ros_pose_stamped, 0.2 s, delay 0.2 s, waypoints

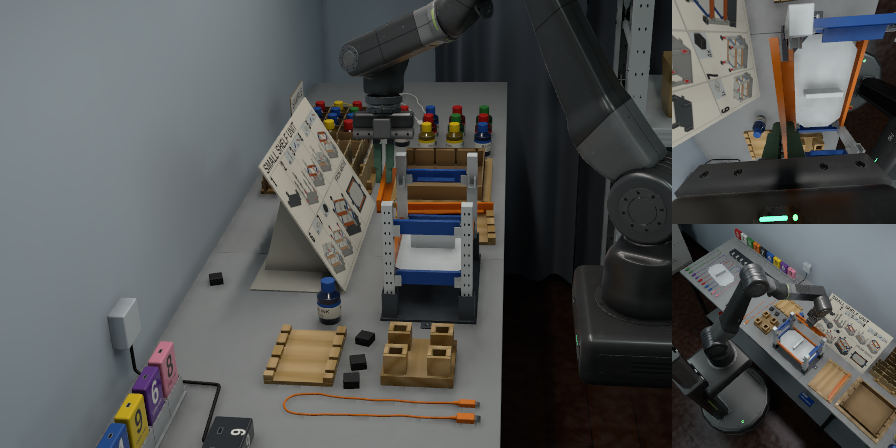R 517 -253 230, 0 21 -98, -100 -4 -1, 7. Base. Camera 283 1454 936, 17 -89 -42, -98 -17 -5
pose: {position: {x: 0.5171, y: -0.2527, z: 0.2305}, orientation: {x: -0.716, y: 0.690, z: 0.075, w: 0.078}}
gripper: {position: 0.0071}
base: {forward: 0.0000, left: 0.0000, turn_left: 0.000}

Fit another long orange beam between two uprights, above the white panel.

pose: {position: {x: 0.5073, y: -0.2503, z: 0.2273}, orientation: {x: -0.716, y: 0.690, z: 0.075, w: 0.078}}
gripper: {position: 0.0000}
base: {forward: 0.0001, left: -0.0001, turn_left: 0.000}
